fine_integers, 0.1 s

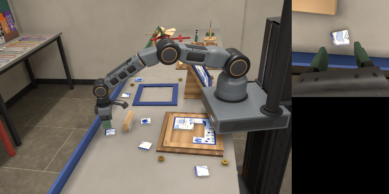R 670 37 71, 0 0 -100, -3 100 0, 62. Base. Camera 459 1056 775, 1 -87 -50, -100 4 -9
66997,3654,7099,477,-31409,67,6202,0,0,0

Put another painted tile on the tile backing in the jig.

66986,3709,6700,539,-31411,67,6202,3,0,-2
